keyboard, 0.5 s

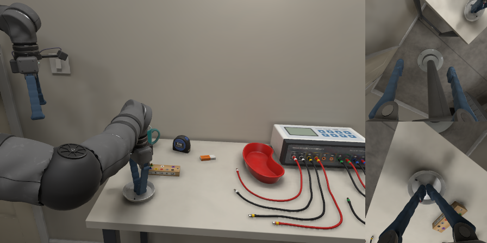R -125 511 647, 1 100 -2, -61 2 79, 1. L -442 272 729, 0 100 0, 43 0 -90, 124. Camera 1347, 1 39 92, 100 -2 0

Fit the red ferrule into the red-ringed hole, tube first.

R> r6 s1 k3 l2 z5
